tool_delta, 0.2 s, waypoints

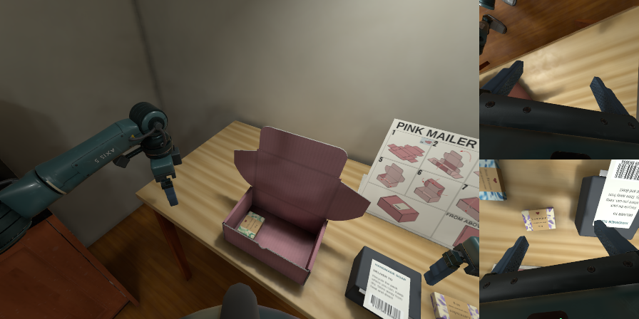R 434 443 148, -2 100 -2, -96 -1 27, 108. L -192 431 399, 1 100 1, -35 0 94, 110. Base. Head 0 40. Camera 573, 0 64 76, 100 0 0

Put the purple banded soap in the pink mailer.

R500451557500500513500 L500500500 B500500500 E504500
